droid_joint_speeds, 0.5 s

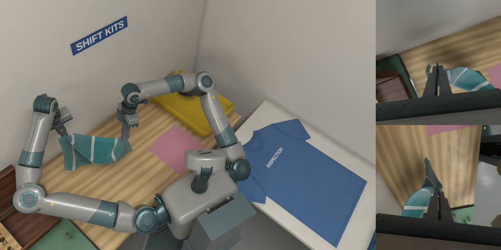R joints 122 5 -89 89 -50 81 -4, 459 155 1086, -12 24 -96, -99 -1 13, 3. L joints 120 56 -86 91 107 -108 47, 587 391 1108, 16 -9 -98, 11 -99 10, 5. Torso joints 548. Base. Camera -284 413 2253, 46 -39 -80, -52 -85 11

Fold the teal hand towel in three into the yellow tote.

[0.16, -0.22, 0.00, 0.09, 0.19, -0.41, 0.86, 1.00, 0.10, 0.01, -0.19, -0.07, -0.06, 0.03, -0.14, 1.00, 0.000, 0.000, 0.000, 0.000]
